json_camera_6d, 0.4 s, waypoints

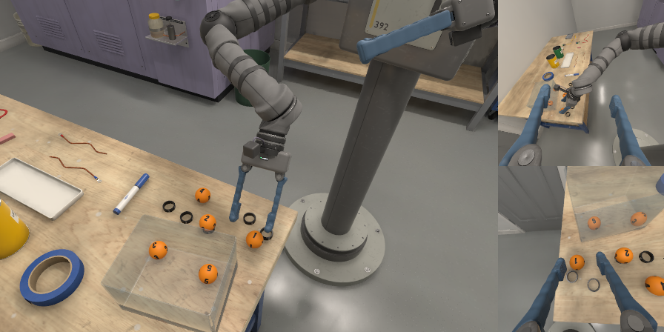R 6 118 660, -22 97 12, -94 -25 23, 64. L 205 -202 514, -85 22 48, 38 -38 84, 124. Camera 1425, 1 -70 -72
{"right": {"position": [0.006, 0.118, 0.660], "rotation": [-0.249, 0.063, -0.967, -0.943, -0.245, 0.227], "gripper": 0.064}, "left": {"position": [0.205, -0.202, 0.514], "rotation": [-0.375, -0.895, -0.240, 0.379, -0.384, 0.842], "gripper": 0.124}}

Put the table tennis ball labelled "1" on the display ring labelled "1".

{"right": {"position": [0.010, 0.168, 0.677], "rotation": [-0.249, 0.063, -0.966, -0.942, -0.246, 0.227], "gripper": 0.064}, "left": {"position": [0.205, -0.202, 0.514], "rotation": [-0.374, -0.896, -0.240, 0.379, -0.384, 0.842], "gripper": 0.124}}
